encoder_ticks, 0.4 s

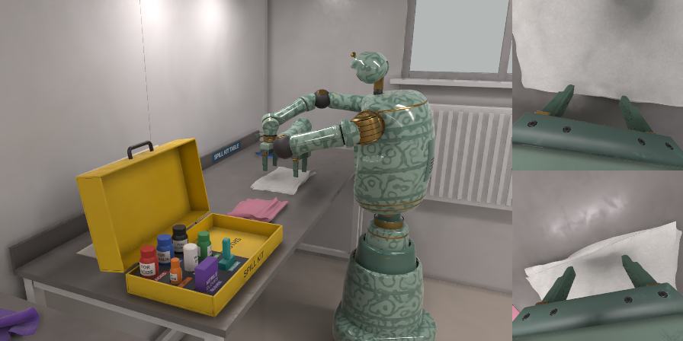R joints 109 -1 -123 60 -86 80 -144, 571 -6 58, 0 0 -100, -9 -100 0, 85. L joints 83 16 -84 107 116 -119 125, 409 18 56, 0 2 -100, -7 -100 -2, 83. Torso joints 289. Base. Camera -252 1864 667, 41 -86 -30, -90 -43 -1
3287,2031,654,2730,1068,2958,407,85,2992,2234,1092,3261,3364,694,3468,83,289,0,0,2048

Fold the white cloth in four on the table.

3239,2003,646,2687,1056,2929,377,85,2936,2213,1091,3224,3294,711,3479,86,288,0,0,2048
